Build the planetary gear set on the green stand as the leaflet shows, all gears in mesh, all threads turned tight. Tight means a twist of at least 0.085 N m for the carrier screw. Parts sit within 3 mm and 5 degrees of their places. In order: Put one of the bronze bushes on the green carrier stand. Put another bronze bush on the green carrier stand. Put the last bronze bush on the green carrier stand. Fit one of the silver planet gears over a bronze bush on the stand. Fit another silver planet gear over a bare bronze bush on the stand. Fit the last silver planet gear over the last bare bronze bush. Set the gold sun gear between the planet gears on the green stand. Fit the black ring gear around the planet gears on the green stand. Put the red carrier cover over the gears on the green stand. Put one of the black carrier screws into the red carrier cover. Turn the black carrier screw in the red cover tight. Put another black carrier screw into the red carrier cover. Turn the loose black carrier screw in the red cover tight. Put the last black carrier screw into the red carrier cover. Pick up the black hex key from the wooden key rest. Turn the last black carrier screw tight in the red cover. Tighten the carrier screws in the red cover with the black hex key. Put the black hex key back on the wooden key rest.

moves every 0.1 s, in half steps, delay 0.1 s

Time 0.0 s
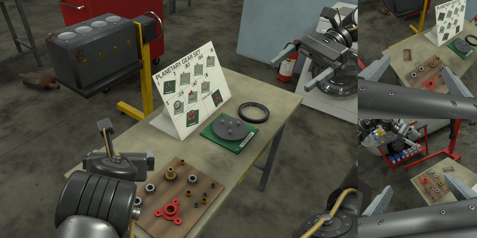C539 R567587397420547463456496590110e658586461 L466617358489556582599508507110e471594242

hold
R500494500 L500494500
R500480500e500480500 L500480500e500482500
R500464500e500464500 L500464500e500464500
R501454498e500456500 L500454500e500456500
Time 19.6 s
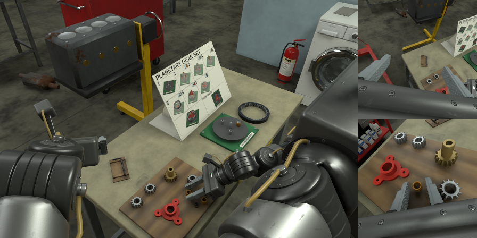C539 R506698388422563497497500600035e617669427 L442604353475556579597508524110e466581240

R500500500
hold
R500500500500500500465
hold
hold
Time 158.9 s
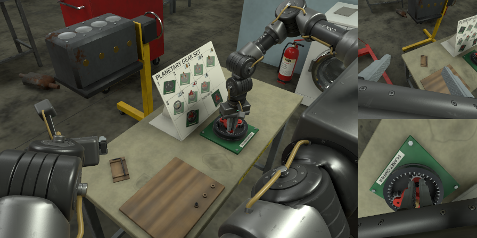C539 R554689460500600500404500471009e596581483 L442604353475556579597508524110e466582240

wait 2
R500500500500546500500
R500500500500594500500
R500500500500610500500
R500500500500610500500e507514502
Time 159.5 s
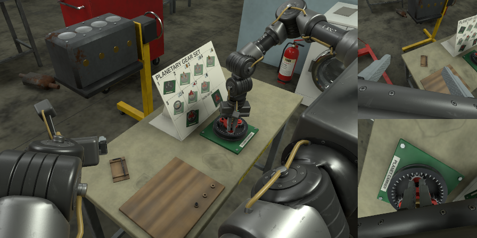C539 R554689460500600500400500504009e597583483 L442604353475556579597508524110e466582240

R500500500500612500500
R500500500500612500500
R501500499500612500500
R501500499500612500500e511514503
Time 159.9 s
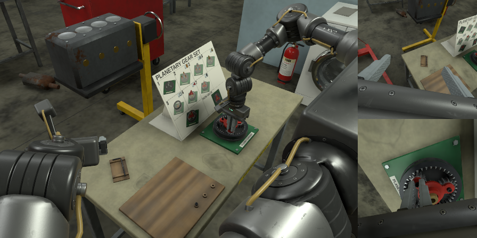C539 R554689460500600500428500569009e599586484 L442604353475556579597508524110e467581240

R501500499499612501500
R501500499500612500500
R501500499500612500500
R501500499500612500500e506512500
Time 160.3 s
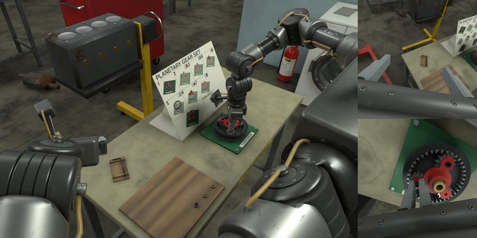C539 R554689460500600500513500599009e601590484 L442604354475556579597508524110e466581240

R501500499500612500500
R501500499500612500500
R501500499500612500500
R501500499500612500500e506512500
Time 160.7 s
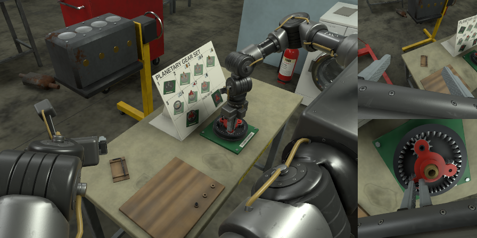C539 R554689460500600500576500565009e602593484 L442604354475556579597508524110e466581240

R501500499500610500500
R501500499500612500500e501496501
R501500499499612501500e497494500
R501500499500610500500
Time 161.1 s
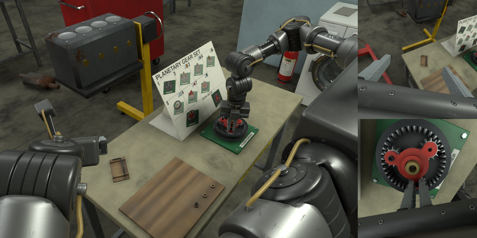C539 R554689460500600500598500478009e603595484 L442604354475556579597508524110e466581240

R501500499500610500500e500500500
R501500499499612501500e497492500
R501500499499612501500
R500500500500612500500
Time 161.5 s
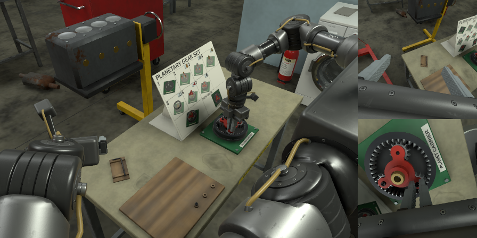C539 R554689460500600500550500413009e603594484 L442604354475556579597508524110e466581240

R500500500499612499500e497496500
R500500500500612500500
R500500500500612500500e500502500
R500500500500602500510
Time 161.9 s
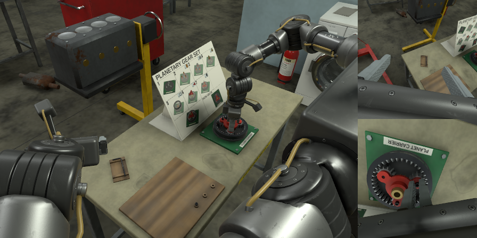C539 R554689460500600500469500405009e603595484 L442604353475556579597508524110e466581240

R500500500500564500506
hold
R501500499499504501500
R501500499500492500500
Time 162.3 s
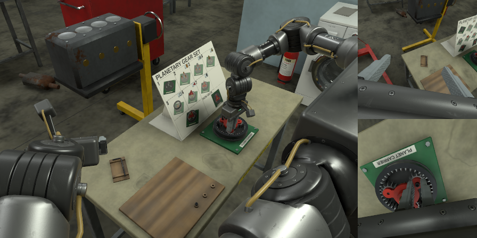C539 R554689460500600500428500431015e603596484 L442604354475556579597508524110e466581240

R500500500500454500500
R499500501500412500500
R500498500500392500500e492484500
R500498500500388500500
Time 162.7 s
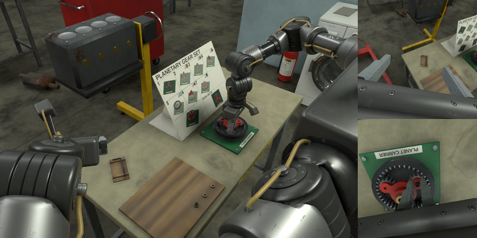C539 R554689460500600500454500411015e603596484 L442604353475556579597508524110e466581240

R500498500500388500500e493478501
R501500499500388500500
R500500500500388500500
R500500500500388500500
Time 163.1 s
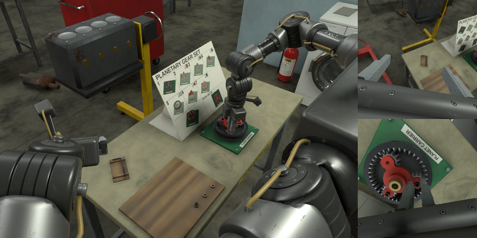C539 R554689460500600500534500406015e602592484 L442604353475556579597508524110e466581240

R500500500500388500500e492478500
R500500500500388500500
R500500500500388500500
R500498500500388500500
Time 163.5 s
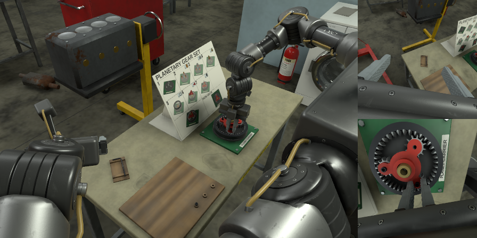C539 R554689460500600500593500462015e600588484 L442604354475556579597508524110e466581240

R501498501500388500500e490478498
R501500501500390500500
R500500500500390500500
R499498499500388500500
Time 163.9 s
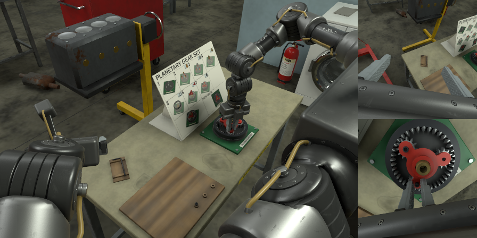C539 R554689460500600500594500533015e598584484 L442604353475556579597508524110e466582240

R500500500500388500500e499496499 Le500498500
R500500500500388500500
R503500500500388500500
R500500500500390500500e504504502 Le500498500
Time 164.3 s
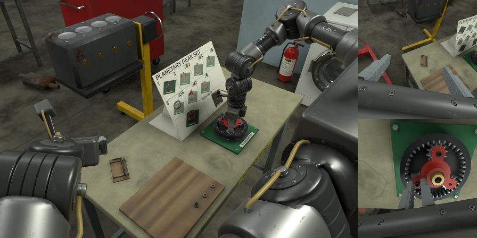C539 R554689460500600500539500592015e597583483 L442604353475556579597508524110e466582240

R500500500500388500500
R500500500500390500500
R500498500500388500500e501502499
R501500499500388500500
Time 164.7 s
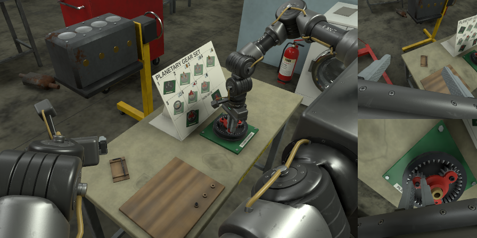C539 R554689460500600500459500591015e596582483 L442604354475556579597508524110e466581240

R501500499499390499500
R500500500500388500500
R500500500500388500500
R500500500500394500500
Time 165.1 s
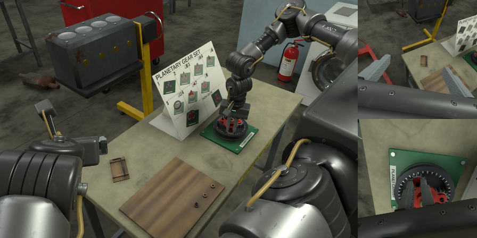C539 R554689460500600500402500522015e596581483 L442604354475556579597508524110e466581240

R500498500500434500500
R500500500500476500500
hold
R501500501500500500485
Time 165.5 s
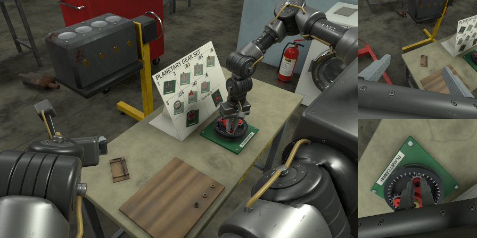C539 R554689460500600500404500472015e595579482 L442604353475556579597508524110e466581240

hold
hold
hold
hold
hold
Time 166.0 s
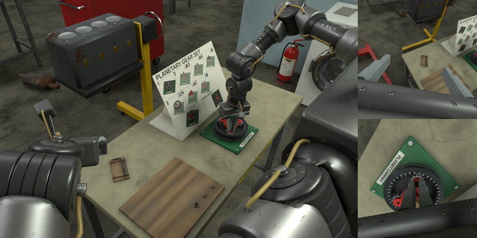C539 R554689460500600500404500472008e595579483 L442604353475556579597508524110e466581240

R500500500500546500500
R500500500500592500500
R500500500500612500500e510512505
R501500501500610500500
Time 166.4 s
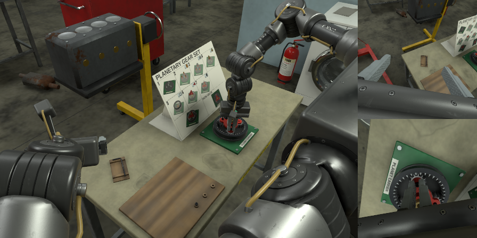C539 R554689460500600500401500515008e596581483 L442604353475556579597508524110e466581240

R501500501500610500500
R501500501500612500500
R503500500500612500500
R503500500500612500500e507512502
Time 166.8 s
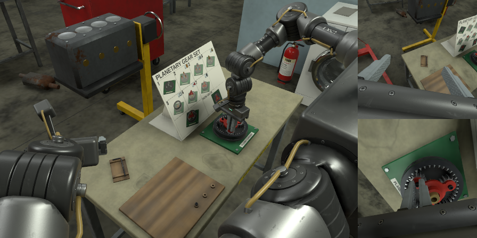C539 R554689460500600500444500583008e598585484 L442604353475556579597508524110e466582240

R503500500500612500500
R503500500500612500500
R501500499500612500500
R501500499500610500500
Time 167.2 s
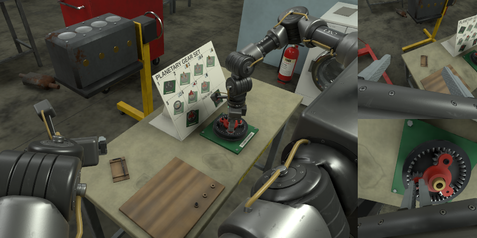C539 R554689460500600500523500597008e600588484 L442604353476556579597508524110e466581240

R501500499500612500500
R501500499500612500500e506512500
R501500499500612500500
R501500499499610499500
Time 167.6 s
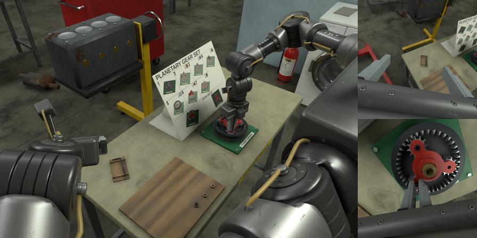C539 R554689460500600500588500548008e602592484 L442604354475556579597508524110e466581240

R501500499499610499500
R501500499500612500500e506512500
R501500499500612500500e503504500
R501500499500612500500e499490501
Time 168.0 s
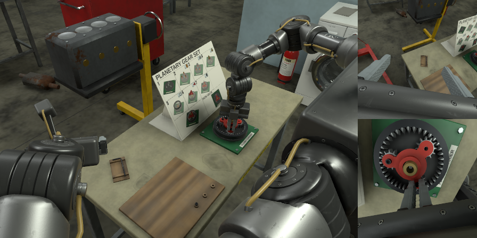C539 R554689460500600500595500468008e603595484 L442604354475556579597508524110e466581240

R501500499500612500500
R501500499500612500500
R500500497500612500500e497496500
R500500500500610500500
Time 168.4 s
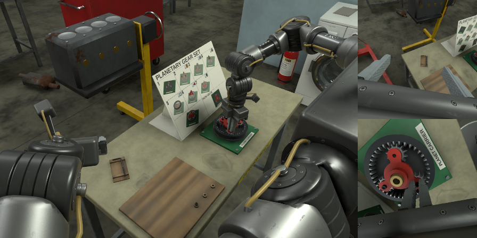C539 R554689460500600500540500408009e603596484 L442604354476556579597508524110e466581240

R500500500500610500500e504500502
R500500500499614501500
R500500500500612500500
R500500500500606500500
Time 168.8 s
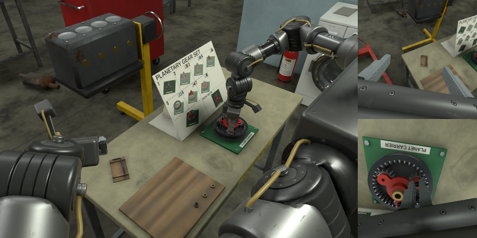C539 R554689460500600500460500408009e603596484 L442604353475556579597508524110e466581240

R500500500500566500500
hold
R500500500500504500500
R500500500500502500500
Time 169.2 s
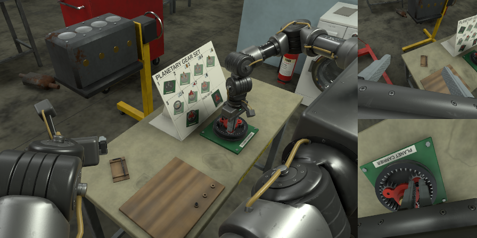C539 R554689460500600500428500431009e604598484 L442604353475556579597508524110e466581240

hold
R500500500500500500510
R500500500500500500507
hold
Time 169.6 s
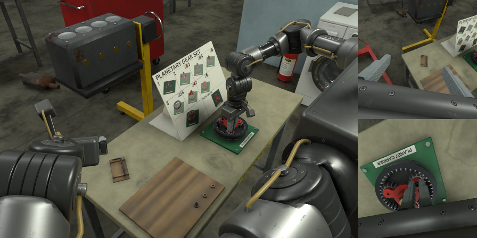C539 R554689460500600500428500431011e604598484 L442604353475556579597508524110e466581240

hold
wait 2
R501480499e496470504 L501514513
R500458497500500500507e495448507 L501530526500500500460
R490444482500494500500e483444502 L504546540499500499460
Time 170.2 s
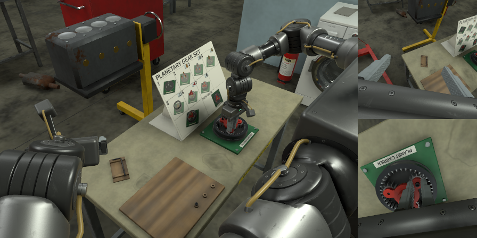C539 R554688460500600500428500431016e604596484 L442605354475556579597508524110e466582241

R481442464500488500500e462438494 L503560548494500497460
R474462448500478500500e450456486 L503574557485498495460
R471484440499468499500e444484480 L504582561476496492460
R471502438499464499500e440500476 L505584565469496490460e448536628
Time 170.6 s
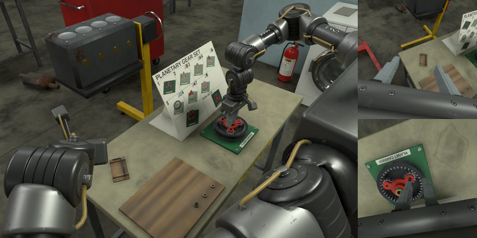C539 R551677453500600501434500425023e597584483 L443618364477561576597507524067e458593254

R472508439500462500500 L508584566468496488470e456508628
R471506438500462500500 L508580563468496488500e465486623
R471506438500462500500 L510582559468496488500e473478613
R469506436500462500500e442500466 L507582558468494488500e481474622
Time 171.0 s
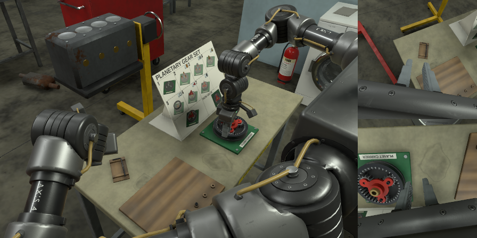C539 R544678440500600500458500409023e584585477 L444636379481578559597505525023e448597280

R471506438499464501500e440486460 L507582558468494488500e488470621
R469508439499464501500e440486457 L508584560468496488500e498470626
R471508440500462500500 L508582560468496488500e507470631
R471506438500462500500 L508580560468496488500e518476634
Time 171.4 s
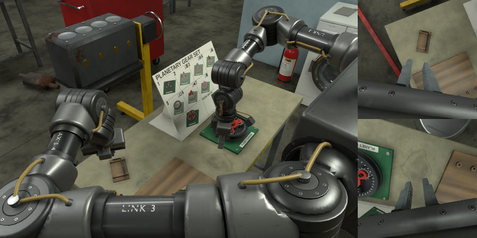C539 R537679426500600500485500401023e571583469 L445654392487592538596502528023e445591306

R471506435500462500500 L507580558468496488500e532490643
R472506436500464500500 L507580558468496488500e548498646
R471508438500464500500 L508580557468496488500e567508652
R471506438499462501500 L507574556474498492500e582518642
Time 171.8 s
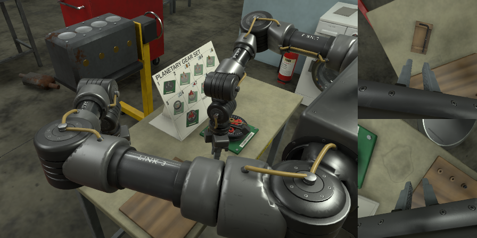C539 R531681412500600501513500401023e559584458 L447672404495599514595500530023e452588336

R471506438499462501500 L507568550482498495500
R472506439500464500500 L504556534
R469506436500462500500 L503548519
R468506435500462500500 L500528506
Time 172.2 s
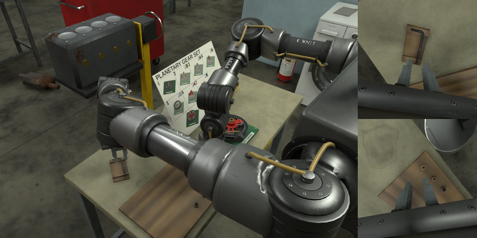C539 R525682399500600500540500408023e550586446 L448686415500600500595500532023e469594362

R470508433500464500500 L500512500500500500500
R471510435500468500500
R471516438500472500500
R477526451500482500500
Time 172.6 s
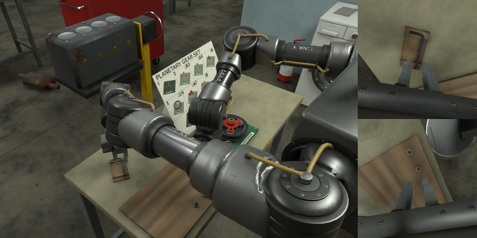C539 R518684385500600500563500422023e543587433 L448690416500600500595500532023e472597365

R486532470
R494522487
hold
hold
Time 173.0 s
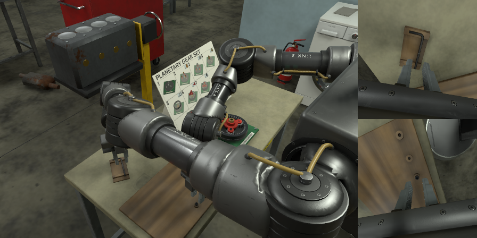C539 R515690377501600500569500428023e540592424 L448690416500600500595500532023e472597364

hold
R500514500 L500518500
R500530500e506536500 L501538501
R501536501e510550505 L503546503
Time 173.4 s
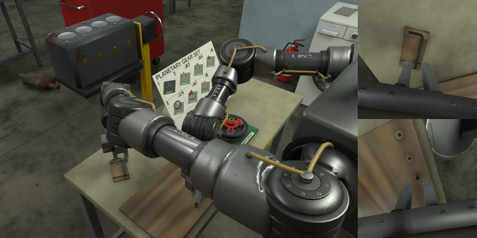C539 R515691378500600500569500427023e540592424 L448691416500600500595500532023e472598365

R500530503e508538503 L500540503
R501524501 L501532501
R500516497 L500522500
R500508497 L501512499
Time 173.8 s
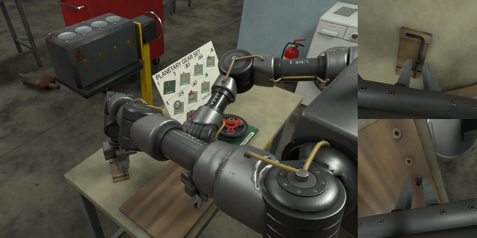C539 R515697378500600500569500427023e542600424 L448700416500600500595500532023e478605368

R500502500
hold
hold
R500500500500500500477 L500500500500500500477
hold
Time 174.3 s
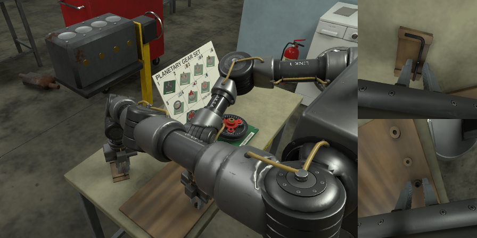C539 R515699378500600500569500427023e542601424 L448701416500600500595500532023e479607369

hold
hold
hold
hold
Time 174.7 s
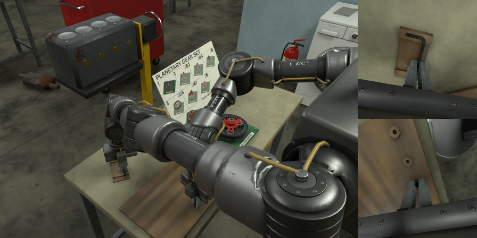C539 R515699378500600500569500427009e542601424 L448701416500600500595500532005e480607369

R501490501 L500488500
R501470501 L500470500
R505454512500498500500 L510450502
R517444528500496500500 L530438503
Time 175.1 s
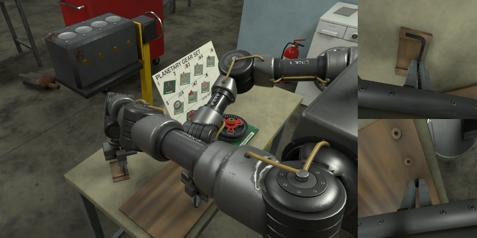C539 R515696378500600500569500427009e542599425 L448699416500600500595500532005e477604368

R530450551500488500500 L543440509509506498500
R537466569500476500500 L554458516519514497500
R539480573500468500500e533466573 L557476519527518497500
R537488571500464500500 L554482518531518496500
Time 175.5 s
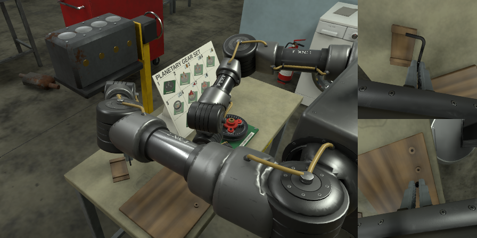C539 R520686388500600500576500434009e545592437 L456687418500600506596498527005e466596358

R535490568499462499500 L553486514532518493500
R535488568499462499500 L554486516532520493500
R537490569501464499500 L554486516530520494500
R539490570501464499500 L554486518531520496500
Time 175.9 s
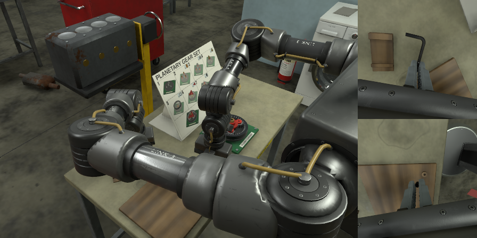C539 R528683403500600499591500458009e553586451 L467684422506596529599490512005e457598345

R537490569500464500500 L553486517531520496500
R536490570500462500500e550472552 L553486514530520495500
R536490570500462500500 L553484514530518494500
R537490569500464500500 L553484514531518496500
